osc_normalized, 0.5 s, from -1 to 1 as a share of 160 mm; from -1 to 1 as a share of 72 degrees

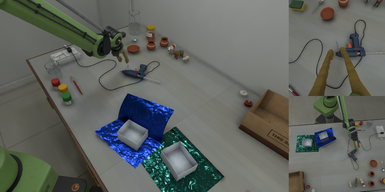R 781 -337 113, 50 -6 -86, -12 -99 0, 25. Camera -173 -584 800, 70 9 -71, 13 -99 0

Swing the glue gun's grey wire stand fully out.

[0.070, -0.001, -0.091, 0.000, 0.000, 0.000, 0.48]
